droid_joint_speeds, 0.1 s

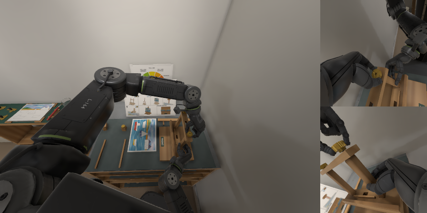R joints -17 0 -44 106 100 64 -13, 406 -22 154, 91 33 -24, 28 -94 -20, 15, tips 12 24 104, 18 51 106, 4 52 105, -10 52 103, -23 48 92. L joints 91 16 -103 89 120 -64 -50, 418 -42 264, -8 19 -98, 45 88 14, 12, tips 14 -21 104, 13 -54 105, 5 -38 53, -9 -36 47, -18 -35 43. Torso joints 851. Base. Head 17 46. Camera 130 23 722, 66 20 -72, 29 -96 0

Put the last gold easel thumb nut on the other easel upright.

[0.00, 0.00, 0.00, 0.00, 0.00, 0.00, 0.00, 1.00, 0.000, 0.000, 0.000, 0.000, 0.000, 0.000, 0.000, 0.000, 0.000, 0.000, 0.000, 0.000, 0.000, 0.000, 0.000, 0.36, 0.30, -0.36, 0.77, -0.59, 1.05, 1.67, 0.84, 0.000, 0.000, 0.000, -0.007, -0.014, 0.001, 0.000, 0.000, 0.000, 0.000, 0.000, 0.000, 0.000, 0.000, 0.000, 0.000, 0.000, 0.000, 0.00, 0.00, 0.00]
